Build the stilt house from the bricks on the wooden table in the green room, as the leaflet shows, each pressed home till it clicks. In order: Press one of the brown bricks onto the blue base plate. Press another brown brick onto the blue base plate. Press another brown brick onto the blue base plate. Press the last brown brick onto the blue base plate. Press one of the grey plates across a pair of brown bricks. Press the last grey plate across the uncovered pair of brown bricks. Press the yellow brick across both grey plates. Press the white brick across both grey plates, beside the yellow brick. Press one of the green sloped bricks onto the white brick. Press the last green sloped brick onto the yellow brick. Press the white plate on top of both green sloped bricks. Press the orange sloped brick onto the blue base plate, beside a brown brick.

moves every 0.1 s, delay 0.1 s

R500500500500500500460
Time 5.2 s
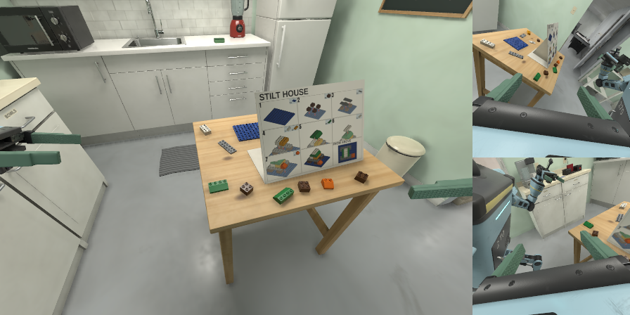C542 R558550272406532515515498599110e623596222 L421553317589529536544469416110e374593245

R503503506500504499460 L501498502500497501500
R508508516499509497460 L503496506500492504500
R512512523499513496465 L504494509500487506500
R515514527499517496500 L505493511500484507500
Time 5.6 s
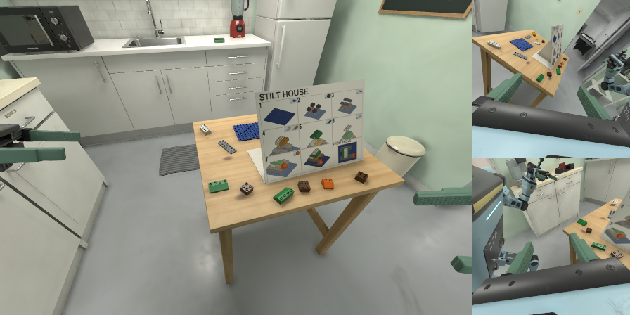C542 R561552276409535523524498597066e624596221 L422552319584533543552471420110e373592245

R516515529498519495500 L505493512500483508500
R516515529497518495500 L504492511500483508500
R516515529497518495500 L504492511499484508500
R516515529497519495500 L504492511498484508500e488475507
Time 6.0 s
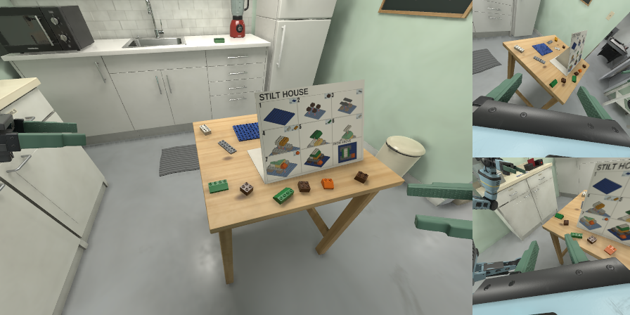C542 R568559291423542547552499586052e626594216 L424548324564543564576480438110e367583244

R517515528497519496500e501499498 L504492510497484507500
R517514527497519496500 L504492510497483507500
R517514527497519496500 L503492510497483507500
R517514527497518496500 L502492509496484507500e499472522
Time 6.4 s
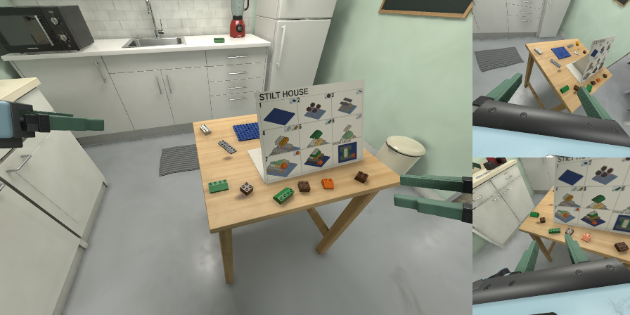C542 R576565303441549565574499568052e627593216 L426545329541552575591487460110e362568249

R517514527496518497500 L502492509496484506500e509482531
R518515527495519497500 L503492510495483506500e515485538
R518515526496519497500 L503491509495483506500
R517515526496519497500 L503491509494484506500
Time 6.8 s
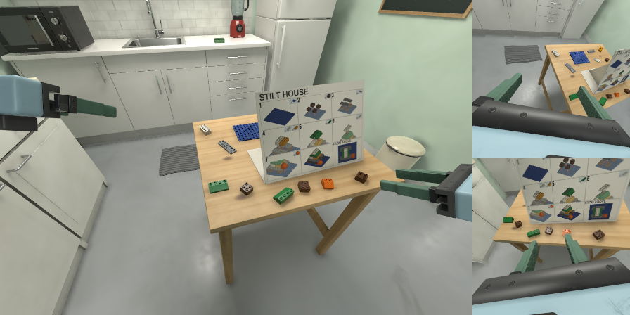C542 R583571315463555575589499545052e628591219 L427541333516561578599494484110e368560265

R517514525495518498500 L504491508494485505500e519479532
R517514525495518498500 L504492506495486504500e514475523
R517514524495519498500 L502494503497491503500e510481514
R517514524495519499500 L501498502498496501500
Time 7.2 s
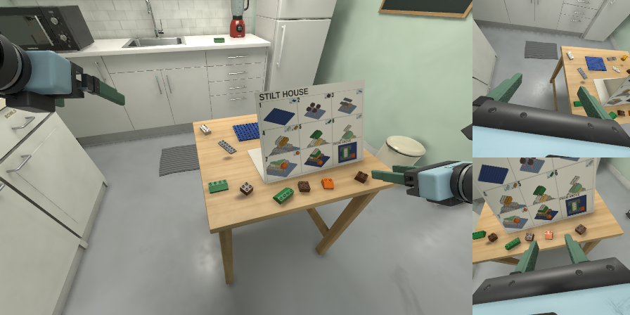C542 R591578326486562577598499519052e626591228 L429538335497566575600500504110e375552276

R517514524495518499500
R517514524495518499500e486505524
R517514523496519500500e483505525
R516515523496519500500
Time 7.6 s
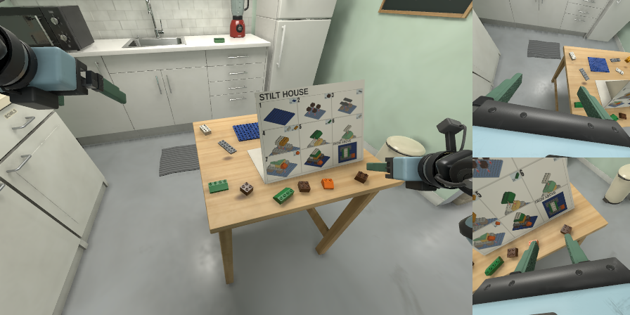C542 R599584337507567574600500491052e620592239 L429538336496567574600500505110e375551276

R516515523495518501500
R515515522495518501500e491492523
R515516521495518501500e497485521
R515517520496518501500e499483521
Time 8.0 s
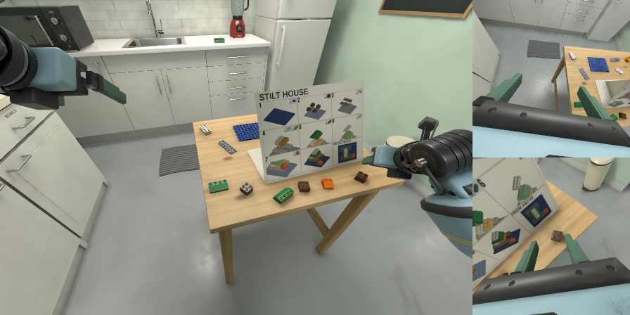C542 R605591347525573564593500464052e616589249 L429538336496567574600500505110e375551276

R515519519496519502500e497484520
R513521517496519502500e495484520
R510523512497517502500e495488516
R506526505497514502500e495494510
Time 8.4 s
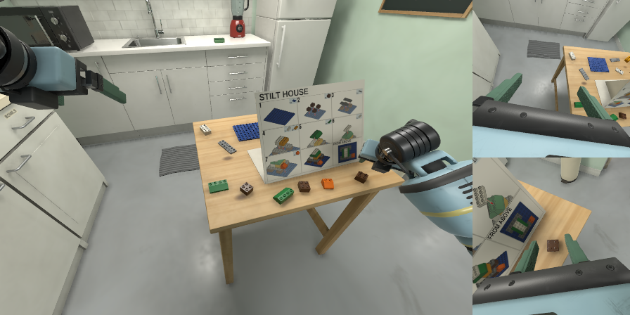C542 R611598354537577552581500442052e614584256 L429538336496567574600500505110e375551276

R503520501498509502500e497497505
hold
R500501500
hold
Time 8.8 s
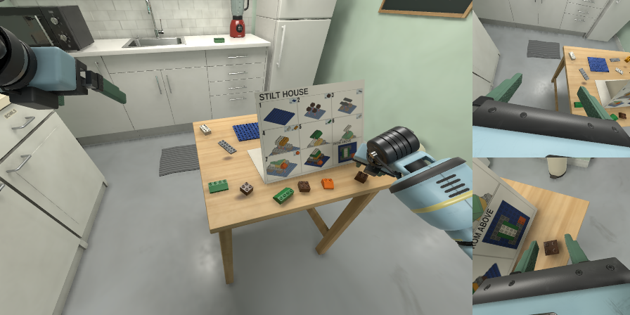C542 R612605355541579546575500433052e613582258 L429538336496567574600500505110e375551276

hold
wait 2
R497510501500501499500e499500501
R494519501500503499500e499499501
R495519501e500499500
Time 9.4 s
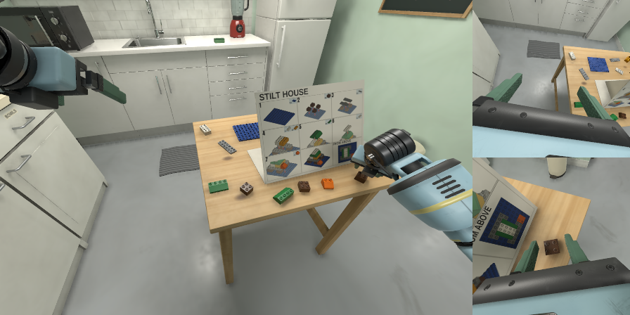C542 R611609355542579545573500432052e613582259 L429538336496567574600500505110e375551276

R499514500e502499499
R500508499
hold
R500500500
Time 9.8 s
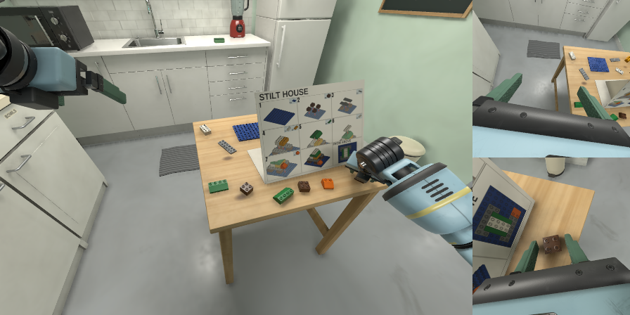C542 R610613355542579545573500432052e613582259 L429538336496567574600500505110e375551276

R500500500500500500469
hold
hold
hold
hold
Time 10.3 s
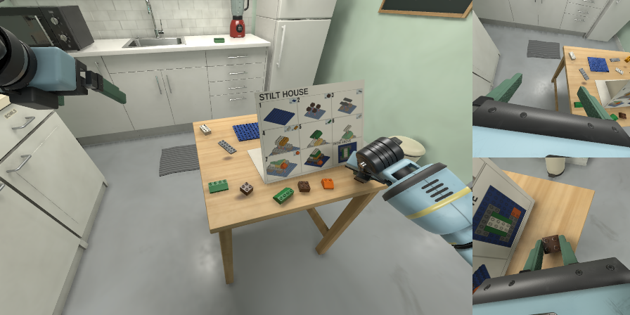C542 R610613355542579545573500432030e613582258 L429538336496567574600500505110e375551276

hold
R497485499500498500500e507488502
R492472497500497500500e511481502
R478471490500494500500
R463480482500491500500
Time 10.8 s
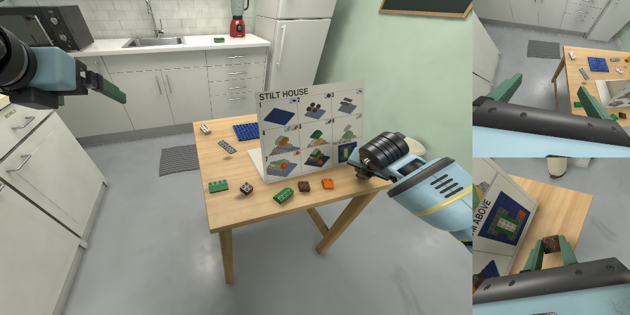C542 R608607355541578546575500433030e616578259 L429538336496567574600500505110e375551276

R456489478500489500500
R454495477499489500500
R453499477499489500500e499501500
R453500478500490501500e500497502
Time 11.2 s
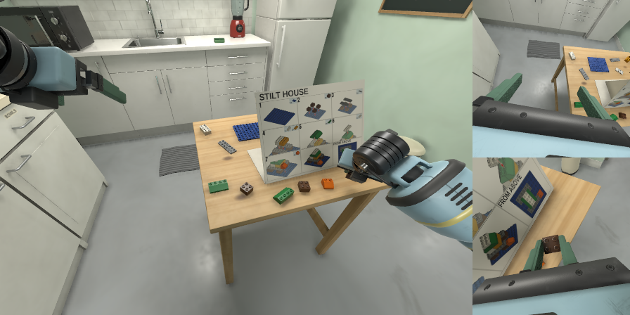C542 R588601344533578552585499447030e617578257 L429538336496567574600500505110e375551276

R453500478500489501500e497498504
R452500479500489500500e495496508
R450500483500489500500e490495513
R449500488500489500500e486492518
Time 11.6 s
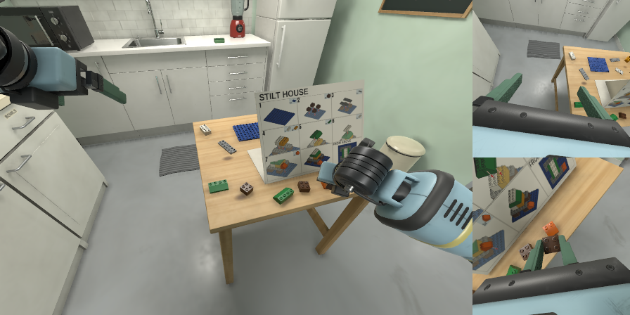C542 R567601335524578558592500462030e615576261 L429538336496567574600500505110e375551276

R448500493499489500500e480495521
R447500499499489501500e475494524
R447500507500489501500e472491525
R449500513500490500500e469493524
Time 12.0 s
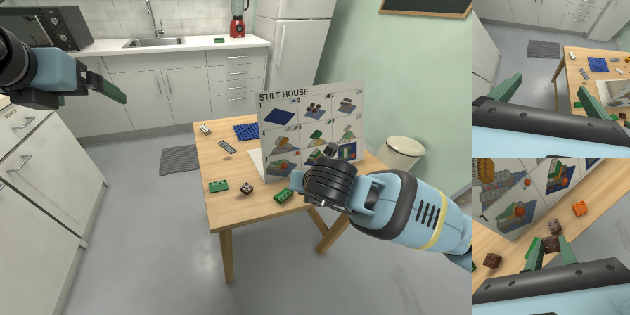C542 R544601333514579560598500478030e604573271 L429538336496567574600500505110e375551276

R450500517500489500500
R451500520500489501500
R451500521500489501500
R451500520501489501500
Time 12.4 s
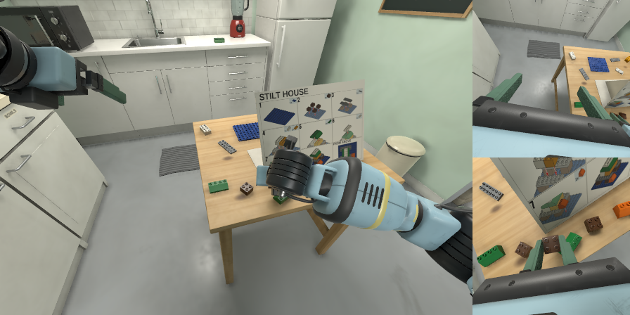C542 R522601340504579561600500494030e589572280 L429538336496567574600500505110e375551276

R451500520501489501500
R452500521500489500500
R457500519500490500500
R465500515501492501500
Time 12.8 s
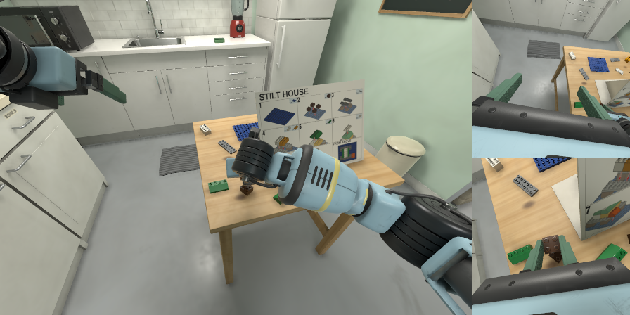C542 R501601349495579561599499510030e572570285 L429538336496567574600500505110e375551276

R481500508
R495499503500499500500
hold
hold
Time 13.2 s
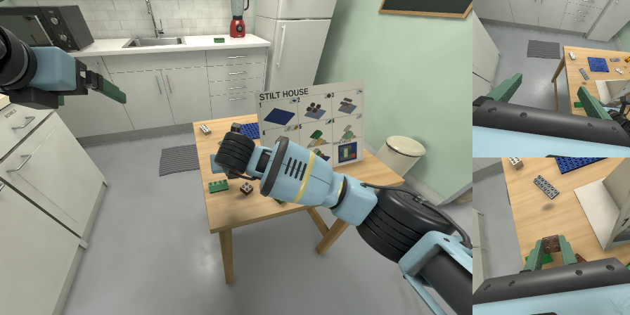C542 R494601352491579561599499515030e568569285 L429538336496567574600500505110e375551276

hold
B500501499
B501504497
L499500500 B502506495
R499501500 B502509493
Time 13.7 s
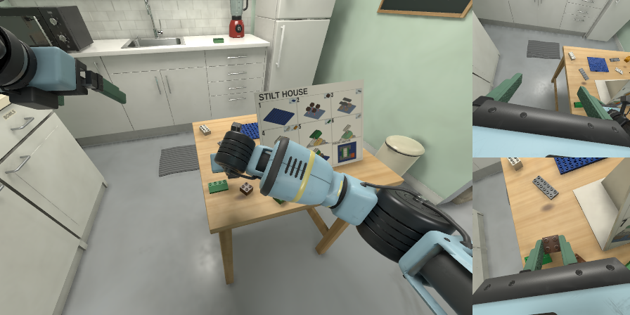C542 R494601352491578561599500515030e568569286 L429537336496567574600500505110e375551276

B503512492
B504514490
B504516488
B504518485
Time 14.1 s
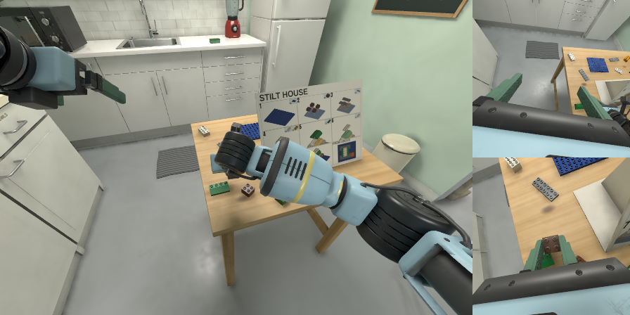C542 R494601352491579561599500515030e568569285 L429538336496567574600500505110e375551276

B505521484
B506523483
B507525481
B508527479
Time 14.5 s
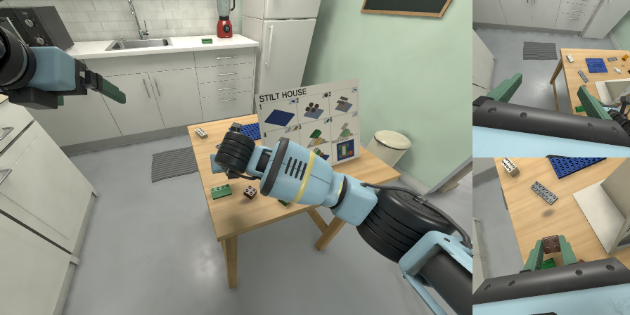C542 R494601352491579561599500515030e568569285 L429538336496567574600500505110e375551276

B508529478
B508530476
B508532475
B509533474
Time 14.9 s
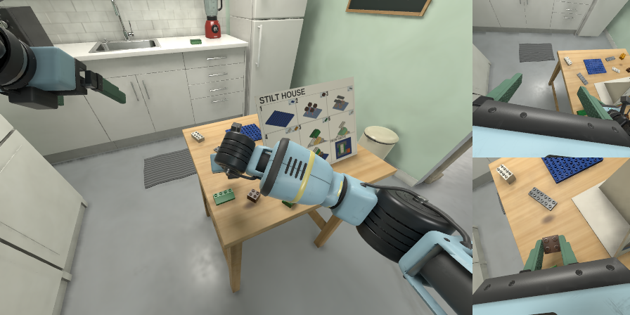C542 R494601352491579561599500515030e568569285 L429537336496567574600500505110e375551276

B509534474
B510536473
B510537472
B510538471
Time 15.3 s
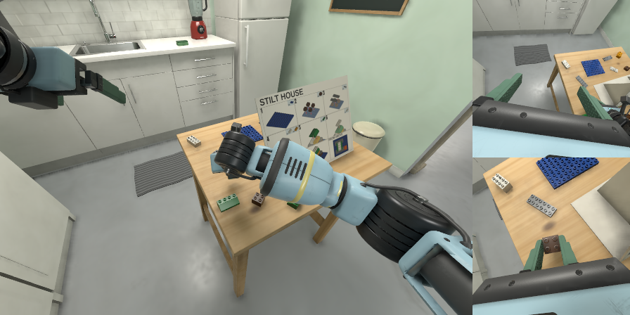C542 R494601352491579561599500515030e568569285 L429538336496567574600500505110e375551276

B511539470
B511539470
B511539470
B511539470
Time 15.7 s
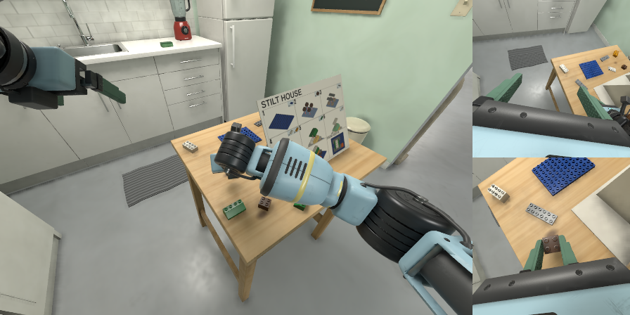C542 R494601352491579561599500515030e568569285 L429538336496567574600500505110e375551276

B511539470
B510539470
B510539470
B511539470
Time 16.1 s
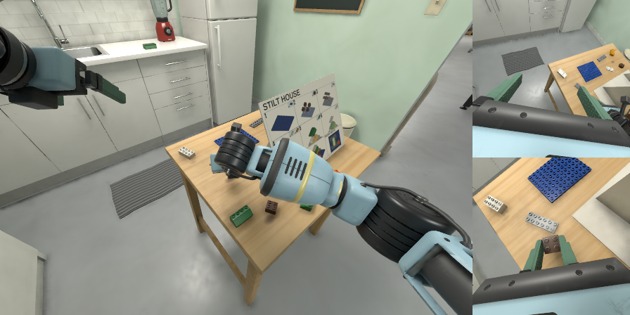C542 R494601352491579561599500515030e568569285 L429538336496567574600500505110e375551276

B511538471
B510537471
B510536472
B509535473
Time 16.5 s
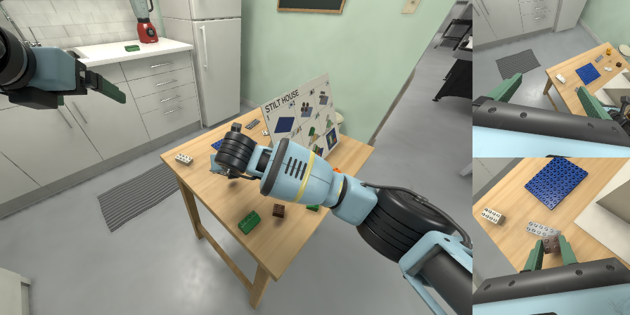C542 R494601352491579561599500515030e568569285 L429538336496567574600500505110e375551276

B509533474
B509532476
B508530477
B507529478
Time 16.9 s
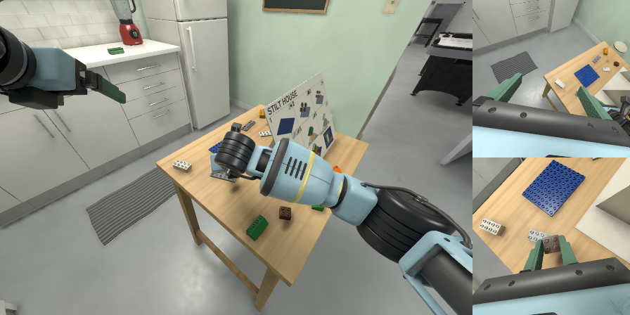C542 R494601352491579561599500515030e568569285 L429538336496567574600500505110e375551276

B507527479
B507525481
B506523482
B506521484
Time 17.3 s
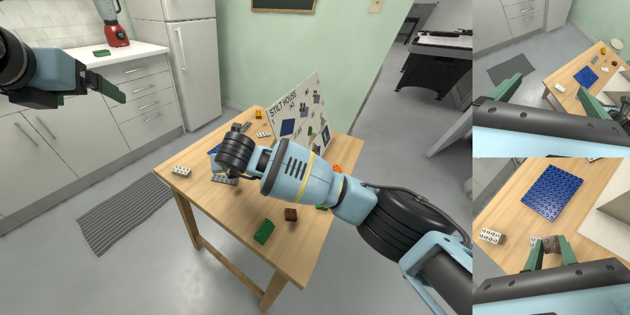C542 R494601352491579561599500515030e568569285 L429538336496567574600500505110e375551276

B505519486
B504516488
B503513489
B503511491
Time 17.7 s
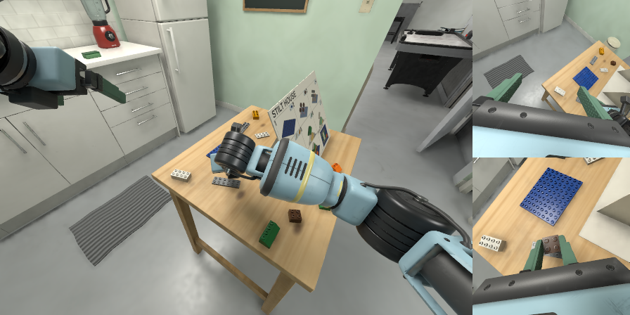C542 R494601352491579561599499515030e568569285 L429538336497567574600500505110e376551275

B502509493
B502507495
B501504497
hold
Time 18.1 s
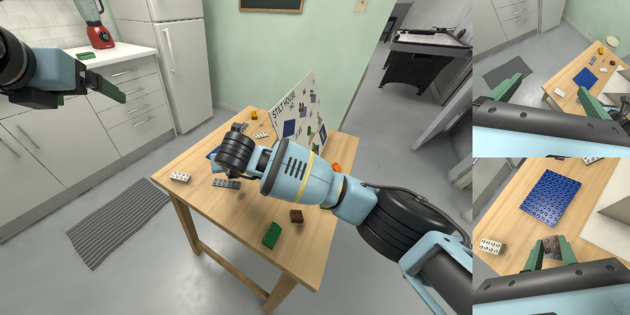C542 R494601352491579561599499515030e568569285 L429538336497567574600500505110e376551276

B500502499
B501504497
B501507494
B501509492
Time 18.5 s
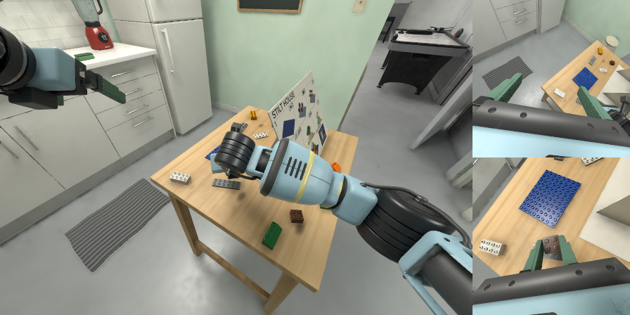C542 R494601352491579561599500515030e568569285 L429538336496567574600500505110e375551276

B502512491
B502514489
B503517486
B503519484
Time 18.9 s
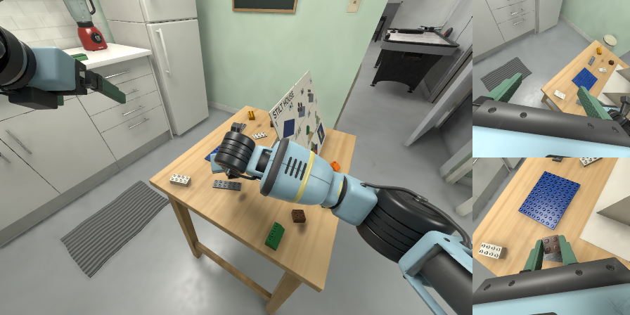C542 R494601352491579561599500515030e568569285 L429537336496567574600500505110e375551276

B503521483
B503523481
B504525479
B505527478
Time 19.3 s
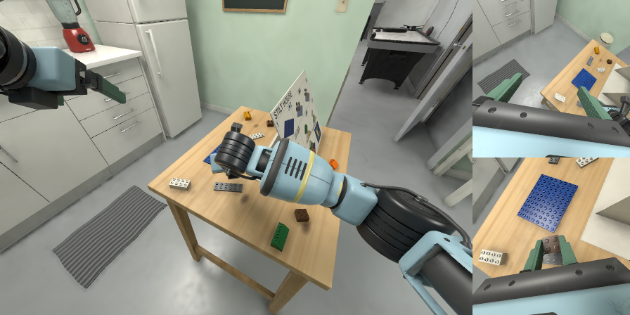C542 R494601352491579561599500515030e568569286 L429537336496567574600500505110e375551276

B505529477
B505531475
B505533473
B506534472
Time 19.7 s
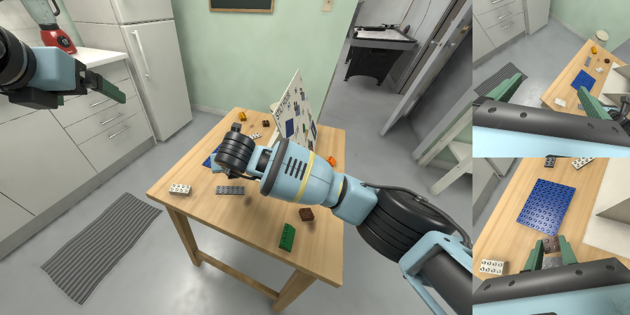C542 R494601352491579561599500515030e569569286 L429537336496567574600500505110e376551274

B506535472
B506536471
B506537469
B506538469
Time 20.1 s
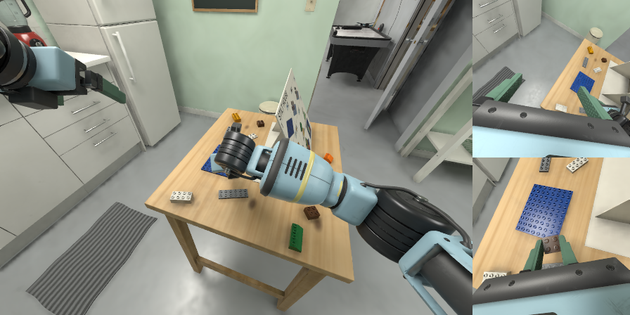C542 R494601352491579561599500515030e569569286 L429538336496567574600500505110e376551274

B507538469
B507539468
B507539468
B507540468
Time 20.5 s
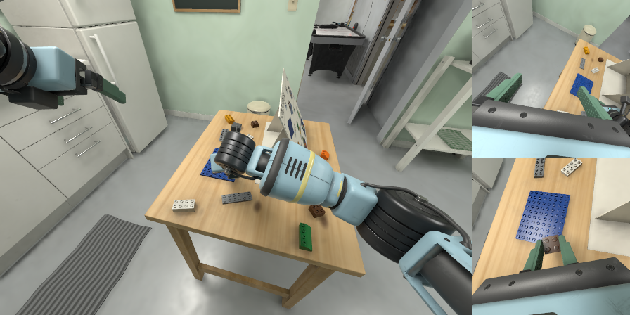C542 R494601352491579561599500515030e568569285 L429538336496567574600500505110e375551276

B507540468
B506539468
B506538468
B506538469
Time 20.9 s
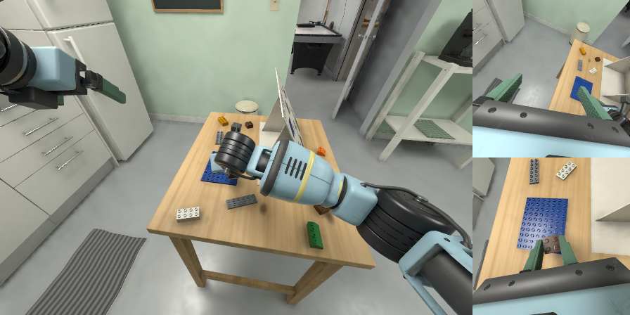C542 R494601352491579561599500515030e568569285 L429538336496567574600500505110e375551276

B507538469
B507537470
B506536471
B505534472
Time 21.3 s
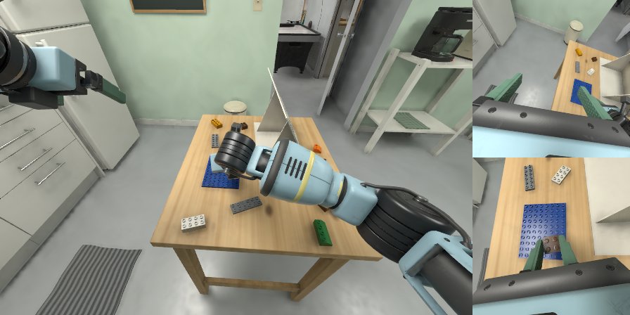C542 R494601352491579561599500515030e569569286 L429538336496567574600500505110e376551274

B505533473
B505531474
B505530475
B505528477
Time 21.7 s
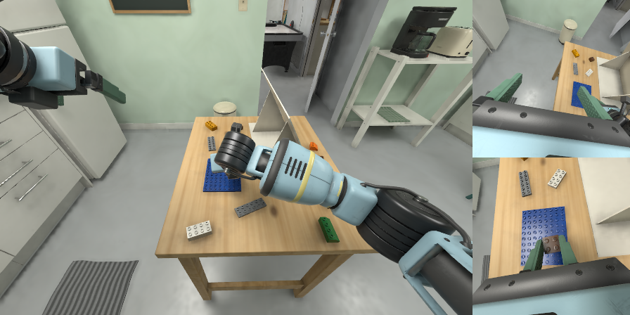C542 R494601352491579561599500515030e568569285 L429538336496567574600500505110e375551276

B505526479
B504525480
B503523481
B503520483
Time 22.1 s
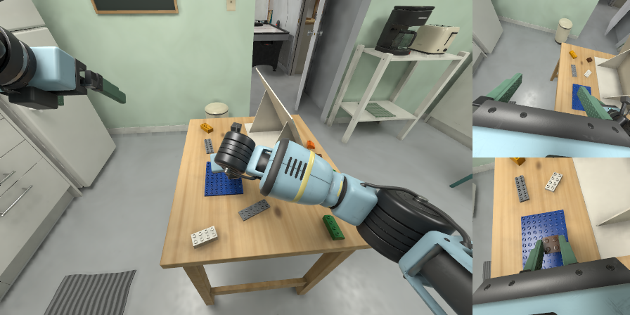C542 R494601352491579561599500515030e568569285 L429538336496567574600500505110e375551276

B503517486
B502515488
B502513490
B502511491
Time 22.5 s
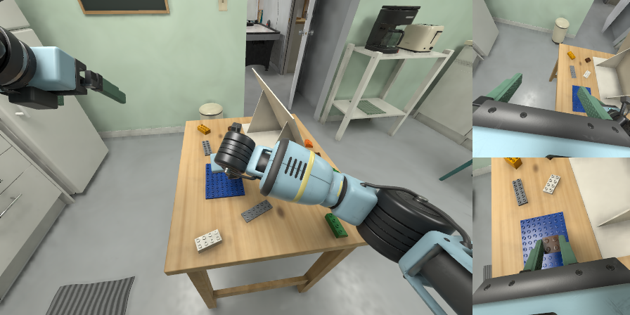C542 R494601352491579561599500515030e568569285 L429538336496567574600500505110e375551276

B501508493
L501500500 B501505495
B500503498
hold
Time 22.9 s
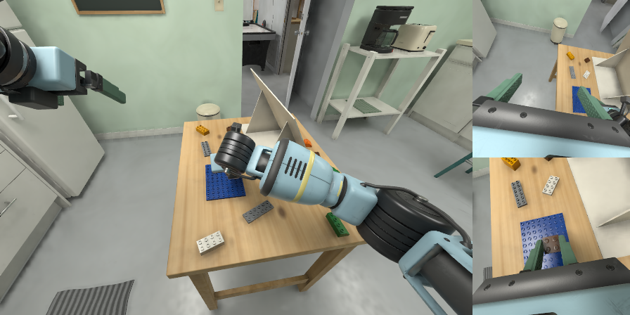C542 R494601352491579561599500515030e568569285 L429538335496567574600500505110e375551276

hold
hold
hold
hold
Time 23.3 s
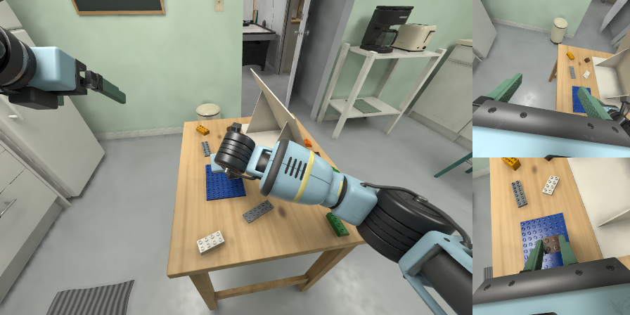C542 R494601352491579561599500515030e568569285 L429538335496567574600500505110e375551276

hold
R503503509
R506507517
R505514515
R502519507
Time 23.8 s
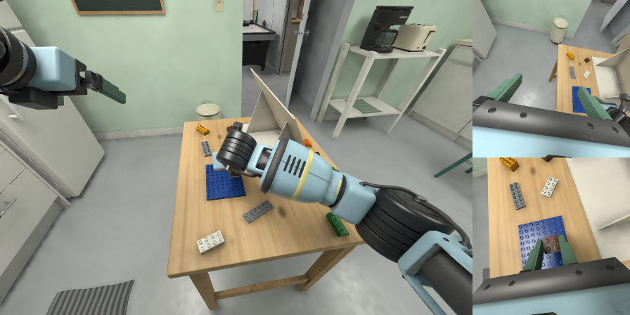C542 R495603356491579561599499515030e567569285 L429538335496567574600500505110e375551276

R500514502
hold
R500500500
R500500500500501500500
